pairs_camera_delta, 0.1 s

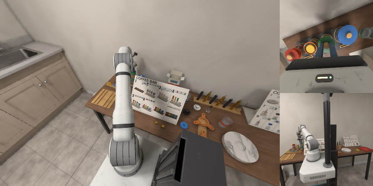R -72 -233 1026, 16 51 85, 78 46 -42, 20. Base. Head -66 47. Camera 757, 0 -68 -73

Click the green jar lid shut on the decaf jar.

position x=+0 y=+2 z=+2 grip=-20 | base forward=+0 left=+0 turn_left=+0.0 | head pan=+0.1 tilt=+0.0
